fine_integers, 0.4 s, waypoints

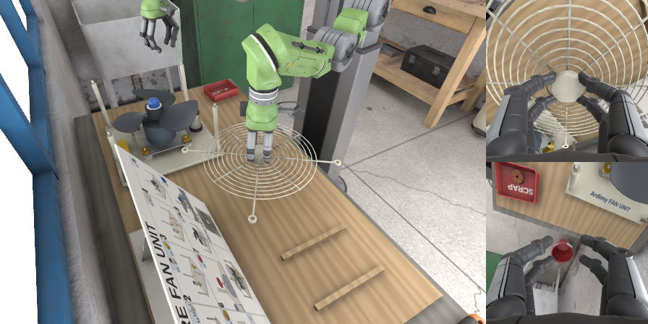R 511 -247 211, 0 0 -100, 97 22 0, 40, tips 18 -28 146, 18 28 146, -18 28 146, -18 -29 146. L 520 300 136, 0 0 -100, 68 73 0, 30, tips 19 23 145, 18 -23 145, -18 -22 145, -18 23 145. Base. Camera 880 723 630, -43 -58 -69, -81 58 1
51074,-24726,21142,-19547,-24547,-7,3985,1838,-2791,14630,1842,2794,14630,-1842,2801,14639,-1842,-2855,14637,52020,29966,13630,-11440,-29256,71,3046,1927,2303,14538,1842,-2343,14539,-1842,-2248,14519,-1842,2268,14532,0,0,0

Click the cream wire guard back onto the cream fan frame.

51072,-24732,21144,-19547,-24548,-17,3984,1838,-2782,14631,1842,2779,14632,-1842,2799,14633,-1842,-2843,14630,53559,26332,22716,-11809,-29095,87,1527,1834,297,13740,1942,659,13239,-1742,656,13318,-1742,-634,13233,9,4,1
